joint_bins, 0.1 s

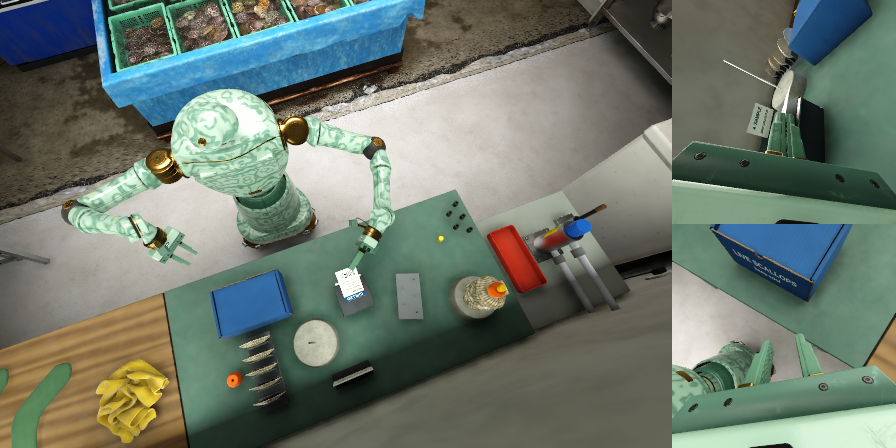R joints 109 77 -70 134 -109 93 -13, 453 -243 169, 34 34 -88, 70 -71 0, 32. L joints 62 66 -48 92 -51 39 -152, 650 288 117, 62 -76 -21, -35 -2 -94, 0. Torso joints 176. Base. Camera 876 187 1225, -34 8 -94, 31 95 -3

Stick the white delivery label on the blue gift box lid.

128 128 128 128 128 128 128 75 139 131 122 138 118 123 150 0 128 128 128 128
